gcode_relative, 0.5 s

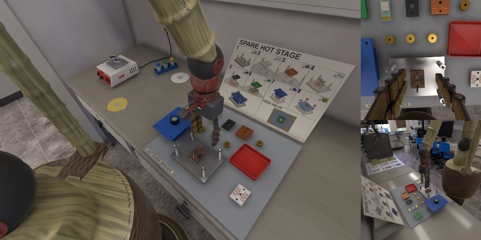R 275 368 131, 1 0 -100, 87 -50 0, 61. Base. Camera 335 0 615, -25 64 -73, 96 25 -10

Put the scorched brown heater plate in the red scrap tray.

G91 G1 X-23.4 Y-20.6 Z-52.6
